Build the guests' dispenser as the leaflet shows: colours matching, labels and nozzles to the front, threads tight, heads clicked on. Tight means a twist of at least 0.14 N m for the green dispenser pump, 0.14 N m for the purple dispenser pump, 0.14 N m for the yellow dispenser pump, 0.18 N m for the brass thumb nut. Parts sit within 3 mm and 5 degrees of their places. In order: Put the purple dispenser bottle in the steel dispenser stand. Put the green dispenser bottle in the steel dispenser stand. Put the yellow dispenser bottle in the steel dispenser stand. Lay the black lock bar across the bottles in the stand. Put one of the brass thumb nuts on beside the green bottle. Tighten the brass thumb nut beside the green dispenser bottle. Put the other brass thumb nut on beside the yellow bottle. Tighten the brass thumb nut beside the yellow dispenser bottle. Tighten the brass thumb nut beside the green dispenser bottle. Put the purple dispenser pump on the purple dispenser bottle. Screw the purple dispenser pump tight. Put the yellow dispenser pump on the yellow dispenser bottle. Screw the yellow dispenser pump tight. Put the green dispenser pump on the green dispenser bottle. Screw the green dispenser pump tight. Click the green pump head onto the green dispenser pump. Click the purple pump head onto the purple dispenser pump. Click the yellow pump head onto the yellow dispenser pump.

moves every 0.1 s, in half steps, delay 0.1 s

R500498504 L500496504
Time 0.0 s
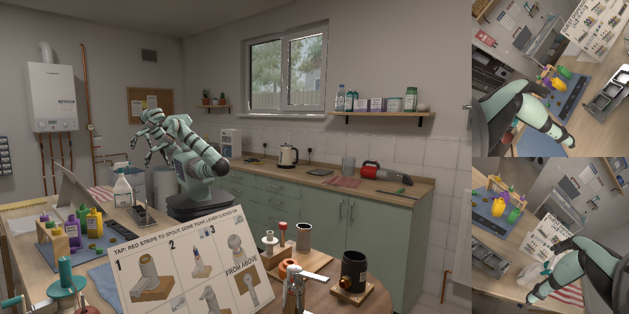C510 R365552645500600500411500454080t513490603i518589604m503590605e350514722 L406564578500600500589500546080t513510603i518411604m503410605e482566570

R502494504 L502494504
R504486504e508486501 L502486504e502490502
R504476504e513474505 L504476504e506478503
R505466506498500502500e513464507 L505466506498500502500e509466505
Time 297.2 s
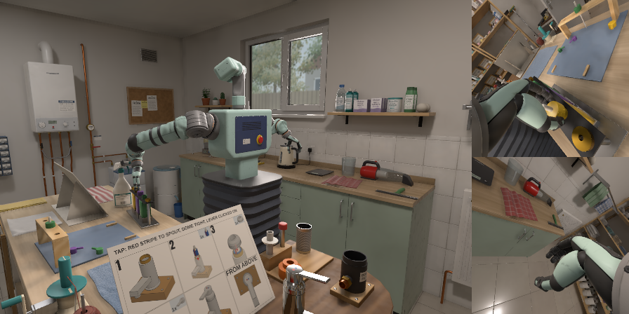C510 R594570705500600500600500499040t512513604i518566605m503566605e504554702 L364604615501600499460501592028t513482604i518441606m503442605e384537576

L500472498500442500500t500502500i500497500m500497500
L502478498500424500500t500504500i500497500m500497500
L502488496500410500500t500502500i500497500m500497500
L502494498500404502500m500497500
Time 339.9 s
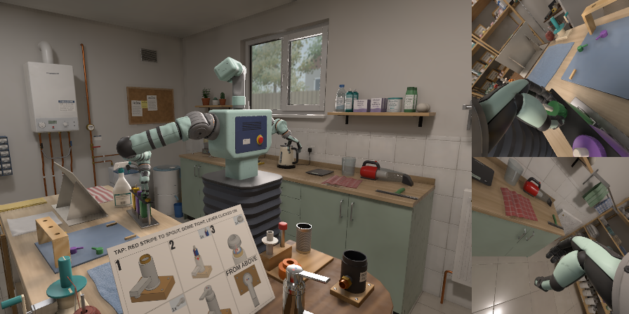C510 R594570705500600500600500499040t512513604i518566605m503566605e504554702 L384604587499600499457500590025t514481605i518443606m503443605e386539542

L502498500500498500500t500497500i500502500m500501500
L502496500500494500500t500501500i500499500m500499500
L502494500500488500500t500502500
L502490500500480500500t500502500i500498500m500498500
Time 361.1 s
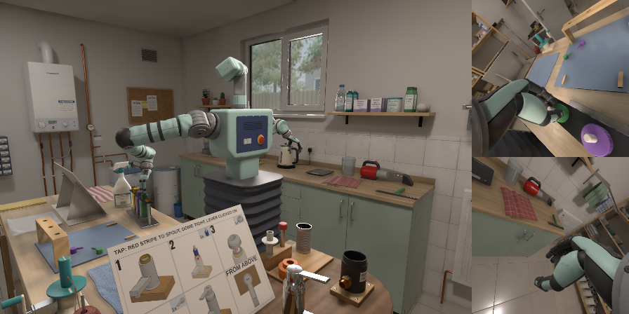C510 R595570705500600500600500499040t512513604i518566605m503566605e504554702 L383602587499600501491499600010t518470604i518445606m503448604e383530544

L502520498498602500500t490510502
L504518496498562500500t489511502i499502499m500495503
L506518495498524498500t488514503i499502499m499494504
Lt487515503
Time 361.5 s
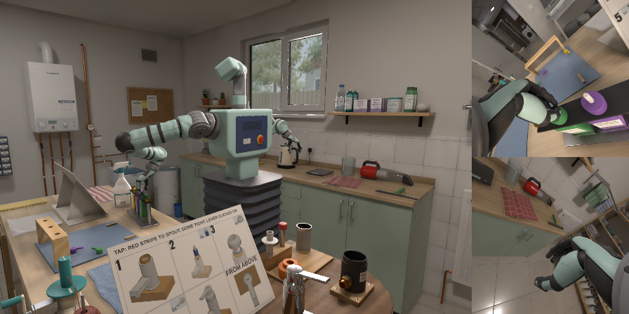C510 R595570705500600500600500499040t512513604i518566605m503566605e504554702 L383602588499600501554500584005t517467602i518447606m504450603e385534539

L504518496498502498500t486517503m500493505
Lt486518503m500492505
L506516495t485522502i500497500m500487504
L508500495t485530501i500491500m500479504
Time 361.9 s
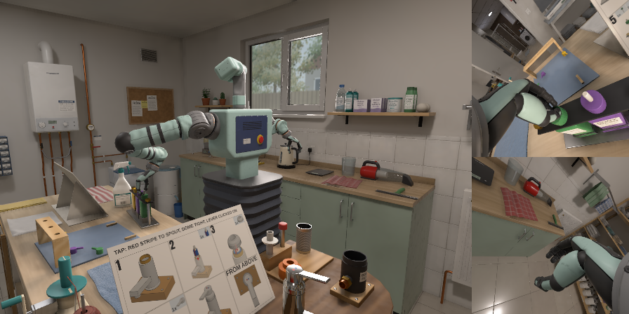C510 R595570705500600500600500499040t512513604i518566605m503566605e504554702 L383602588499600501556500583005t516468603i517448605m503451604e385534539

L510484495498498498500t486537499i500487500m500477503
L504484496500472500500t498519499m500477501
L502492496500442500500t508497500m500494499
L502498498500430498500t510488501m500504498
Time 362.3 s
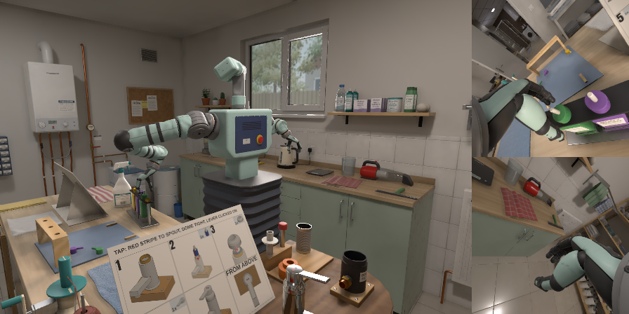C510 R594570705500600500600500499040t512513604i518566605m503566605e504554702 L384600587500600500548500588054t502500604i517437605m503429607e384531541

L502502500500434500500t508489500m500509498
L502502500500460500500t504494500m500506499
L502500500m500503500
L504508498500498500500
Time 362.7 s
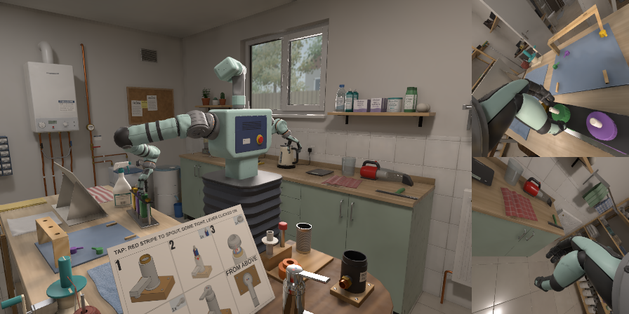C510 R594570705500600500600500499040t512513604i518566605m503566605e504554702 L384601587500600500505500600041t512488604i517435605m503434605e383529545

L504518496
L504520498
L504514500
L504506498
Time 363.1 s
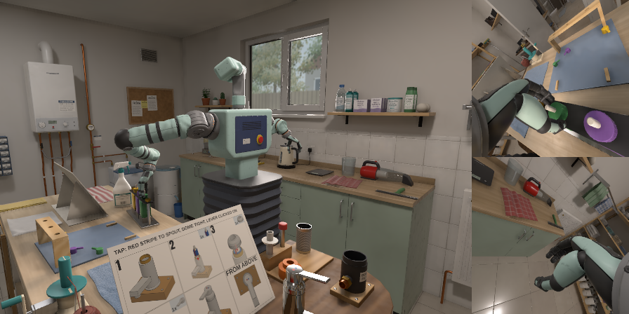C510 R594570705500600500600500499040t512513604i518566605m503566605e504554702 L384605587500600500504500600039t512487605i517435605m503435605e383532545

L502500498
hold
hold
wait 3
L502500498
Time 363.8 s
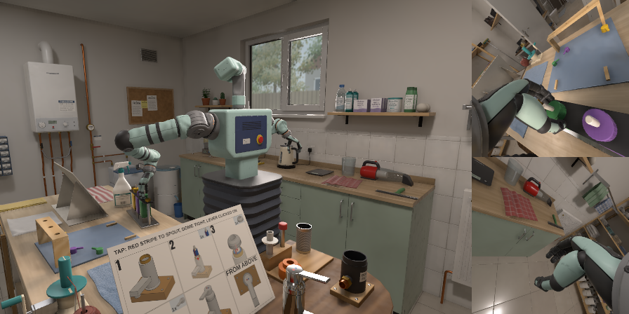C510 R594570705500600500600500499040t512513604i518566605m503566605e504554702 L384606587500600500504500600039t512487605i517435605m503435605e383532545

hold
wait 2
L502496500t500495500i500505500m500505500
L502494500
Li500505500m500505500
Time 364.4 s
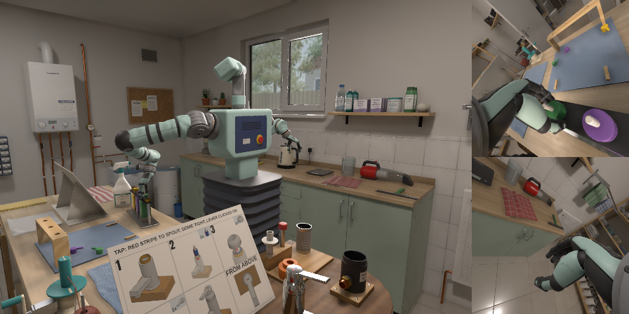C510 R594570705500600500600500499040t512513604i518566605m503566605e504554702 L384606587500600500504500600038t512486605i517435605m503436605e383532545

Lt500495500i500505500m500505500
Li500505500m500505500
Lt500500499i501500500m500505500
Lt500498500i500501500m500501500
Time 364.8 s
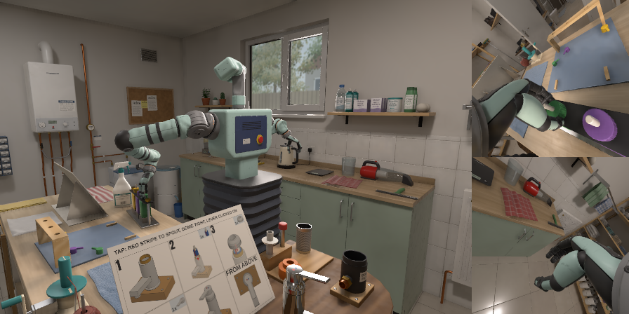C510 R594570705500600500600500499040t512513604i518566605m503566605e504554702 L384605587500600500504500600027t512482605i518441606m503442606e383532545

L502498500500504500500t501486497i500508498m500503498
L502498500500522500500t502475493i499515496m500507497
L502498498500542500500
L502496498500552500500i499516495m500508497e508518483
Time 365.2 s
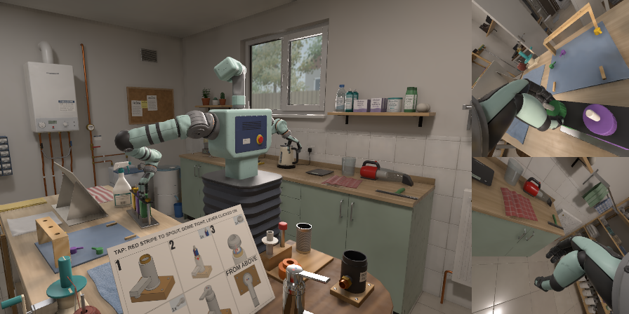C510 R594570705500600500600500499040t512513604i518566605m503566605e504554702 L384605587500600500516500599024t513480604i518441605m503444605e383532545

L502498498500552500500t500476492i500517494
L500498498500552500500t498474490i500519493m501508497
L500496498500548502500t496471489i500521493
L500496498500530502500t495470488m501508497
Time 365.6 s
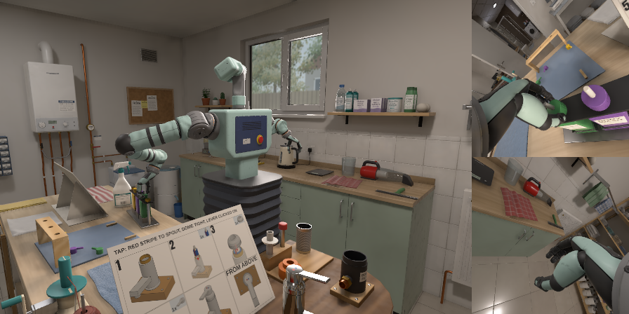C510 R594570705500600500600500499040t512513604i518566605m503566605e504554702 L384605587500600500553500585023t518479604i518442605m503446604e385535540

Li499521493
Lt494470488
hold
L502496498500504500500t493471488i500522492
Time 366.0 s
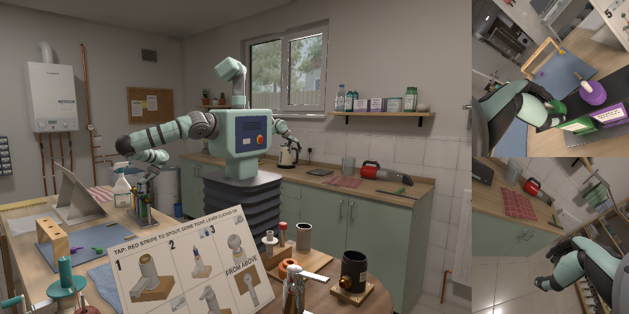C510 R594570705500600500600500499040t512513604i518566605m503566605e504554702 L384605587500600500559500580022t518479604i517441605m502446605e386536539

L502498498500510500500
L504498498500518500500
L504496496500524500500t491471488m502508497
L504496496500524500500
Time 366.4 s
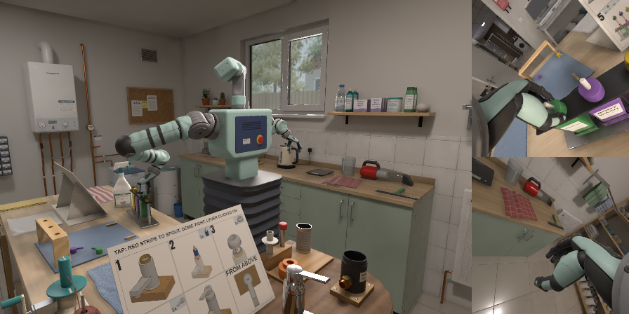C510 R594570705500600500600500499040t512513604i518566605m503566605e504554702 L385605586500600499566500575022t519479604i517441605m502446604e386537537

hold
L500496500502506500500m501505498
L500496502t505475491i499525491m500506498
Lt513480492i499522493m500506498
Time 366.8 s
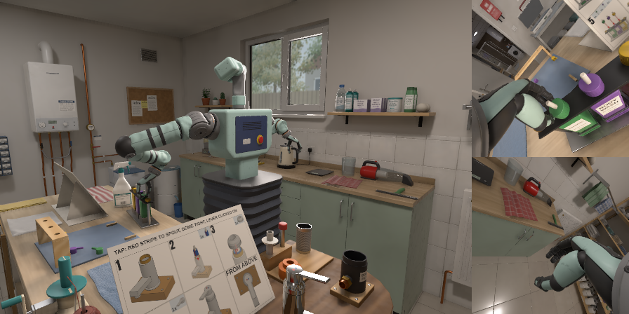C510 R594569704500600500600500499040t512513604i518566605m503566605e504554702 L385606585500600500573500569003t502464599i518445605m504451603e387537535

L503496508500500500500t511488495i498519493
Lt507500501i497508497m500501500
Lt504518507i499493501m500492501
Lt501527507i501483502m499487501
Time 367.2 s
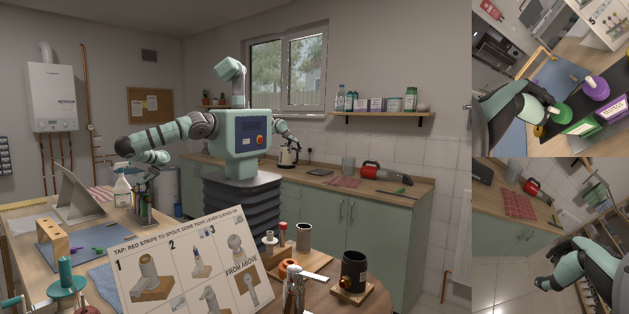C510 R594569704500600500600500499040t512513604i518566605m503566605e504554702 L384605585500600500573500569000t506455596i518453603m504449604e388537534

Lt506534509i500481502m499487501
Lt508537507i500487501
Lt511536506m500496500
Lt514537504i500499500
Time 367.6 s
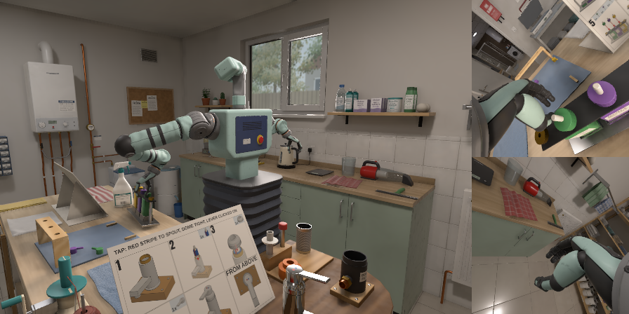C510 R595569704500600500600500499040t512513604i518566605m503566605e504554702 L385604585500600500573500568021t503469600i518435605m503436605e387536534

Lt518535502
Lt521528500
Lt523518499
Lt524510499
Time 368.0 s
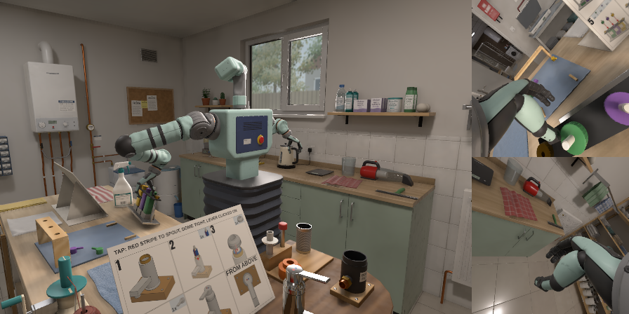C510 R595569704500600500600500499040t512513604i518566605m503566605e504554702 L386605584501600501574499567051t502499603i518435605m503435605e388536533

Lt525505499
Lt525501500
Lt524498500
Lt523497500
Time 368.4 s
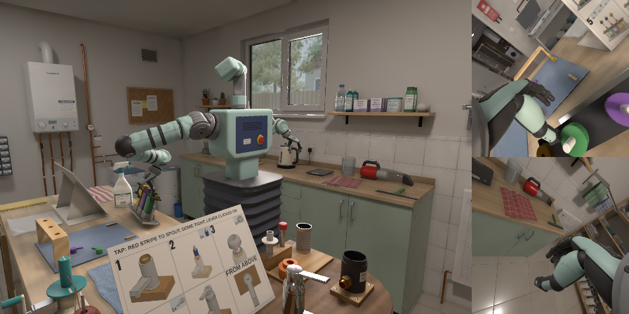C510 R595569704500600500600500499040t512513604i518566605m503566605e504554702 L386605584501600500574499567050t504497603i518435605m503435605e388536533

Lt522497500
Lt520498500
Lt520499500
Lt520501501
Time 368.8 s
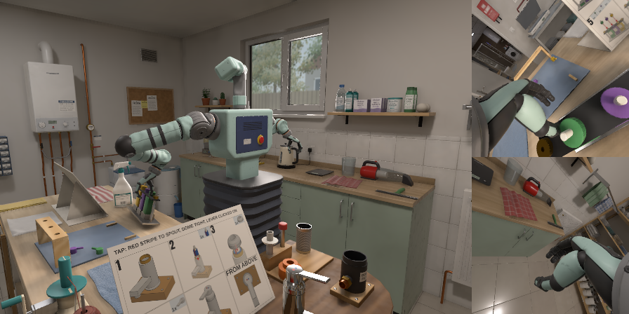C510 R595569704500600500600500499040t512513604i518566605m503566605e504554702 L386605584501600501574499567039t506487603i518435605m503435605e388536533

L493504515498488502500t520503501
L493504515498452502500t520506501
L494506517498416500500t521508501
L492506521496400500500t521511502
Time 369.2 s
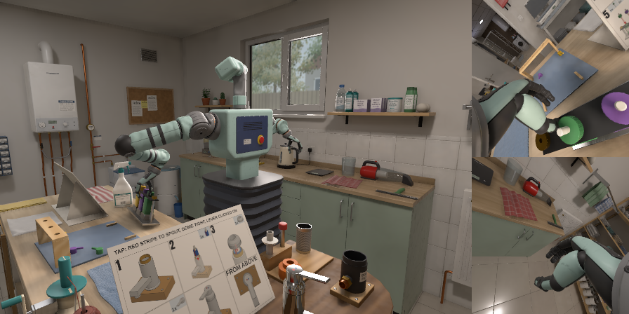C510 R595569703500600500600500499040t512513604i518566605m503566605e504554702 L386605584500600502558498582032t509479603i518435605m503435605e387536535

L494500519496404500500t516513501
L497498512496440500500t511516501
L503500506498478500500t504516500
L504496500t493503500
